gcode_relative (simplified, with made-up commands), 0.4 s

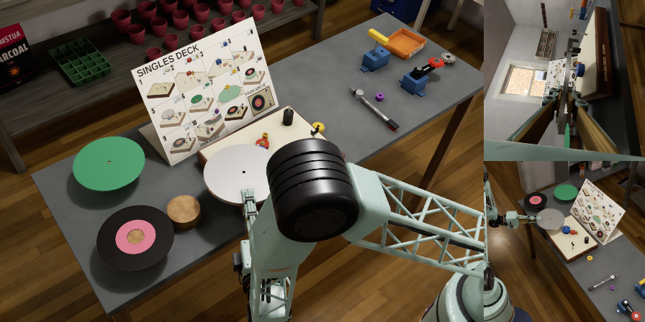R 598 346 152, 88 -48 -4, -3 2 -100, 11. Camera 0 806 1207, 52 -38 -76, -58 -81 1

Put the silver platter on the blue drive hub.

G91 G1 X69.3 Y-61.1 Z3.8 A0.2 B1.1 C-11.6 S0.0
